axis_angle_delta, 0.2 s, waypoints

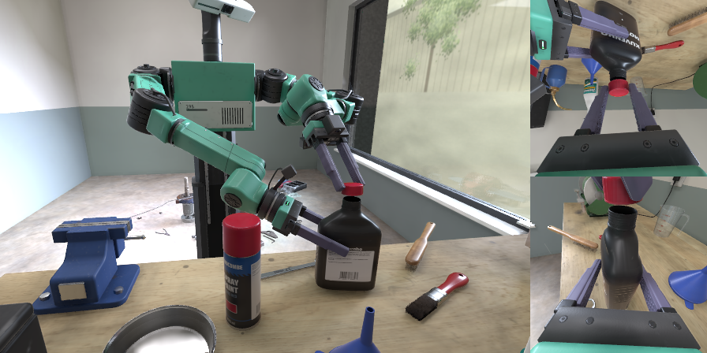R 589 209 98, 43 82 -38, 88 -47 0, 64. L 579 219 213, 69 14 -71, -23 97 -3, 39. Camera 1037 -51 375, -93 22 -28, 22 97 1

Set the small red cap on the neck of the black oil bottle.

right position: -0.1 -0.1 -0.1; rotation: 0.66 0.58 0.48 0.4; gripper: 5.8
left position: -0.3 0.0 -0.6; rotation: 0.10 -0.99 0.04 2.4; gripper: 0.0
